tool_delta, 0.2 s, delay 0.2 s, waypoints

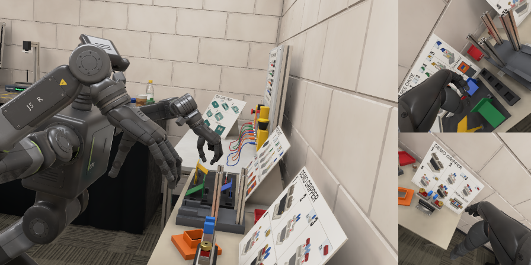R -83 228 653, 0 100 0, 99 0 -10, 96, tips 15 -12 123, 21 106 124, 4 106 125, -13 107 122, -28 104 102. L 70 368 1295, 4 98 18, -96 -1 28, 15, tips 15 -34 123, 24 -63 125, 6 -63 125, -10 -41 65, -22 -39 59. Base. Camera 524, 2 20 98, 100 -10 0

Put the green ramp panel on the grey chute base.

R500501501500500500500 L492510551497497479506t500504502i500499501m500499501r500500501l500500501 B500500500
